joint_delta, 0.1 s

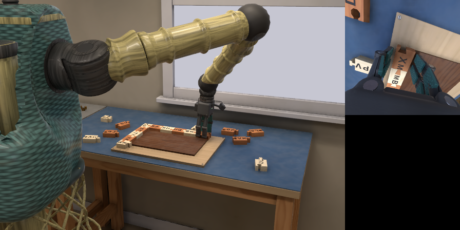R joints 112 52 36 99 -76 -49 -49, 727 -394 46, 2 8 -100, -99 10 -1, 55. Torso joints 717. Base. Camera -841 -752 678, 90 29 -33, 30 -95 -1

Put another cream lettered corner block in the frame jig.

R504501500501501498499500 B500500500
